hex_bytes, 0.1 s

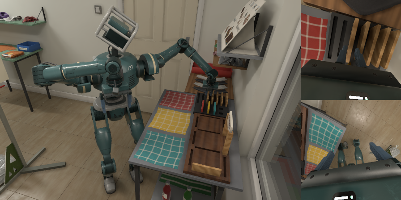R -147 528 790, 0 100 0, -91 0 -41, 110. L 472 784 1385, 10 94 32, 96 -1 -28, 25. Base. Camera 1629, 1 52 85, 100 -2 0

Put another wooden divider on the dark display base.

80080080080080080000082A7F6872800800800C56800800800
